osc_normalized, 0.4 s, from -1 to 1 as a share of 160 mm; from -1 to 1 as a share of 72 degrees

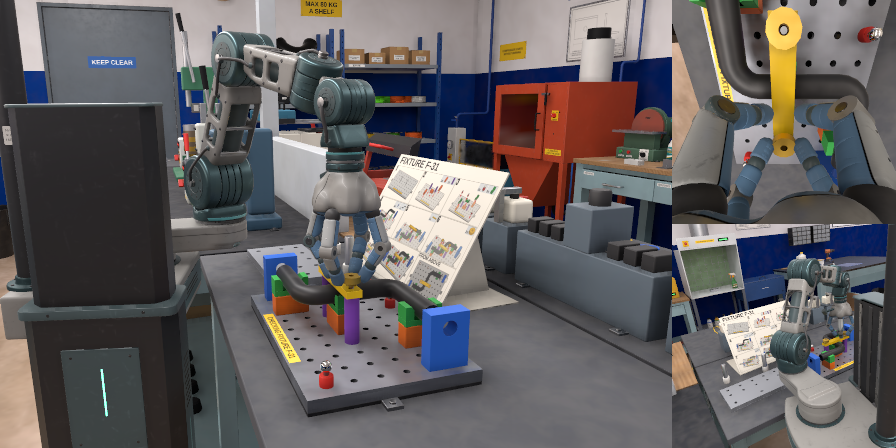R -236 -400 137, -3 0 -100, -52 -86 2, 39, tips 0 -29 157, 29 0 157, 0 29 157, -30 0 158. Base. Camera -1079 -319 401, 97 -7 -22, -8 -100 -1

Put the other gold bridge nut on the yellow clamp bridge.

[0.005, 0.001, -0.002, -0.001, 0.006, 0.000, 0.31, 0.000, -0.067, -0.001, 0.067, 0.000, -0.001, 0.000, 0.103, 0.014, -0.098, 0.000, 0.004, 0.000, 0.000, 0.000]
